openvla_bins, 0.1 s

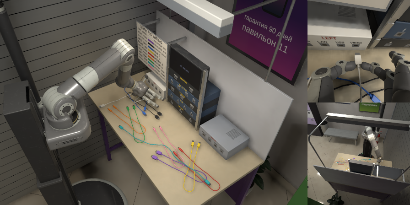R -8 -52 1930, 67 34 66, 45 52 -72, 12, tips 0 -20 158, 30 95 176, 0 16 161, -30 94 177. Camera 1338, 0 -73 -69

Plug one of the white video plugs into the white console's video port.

131 127 131 128 130 129 0 128 128 128 128 128 128 128 128 128 128 129 127
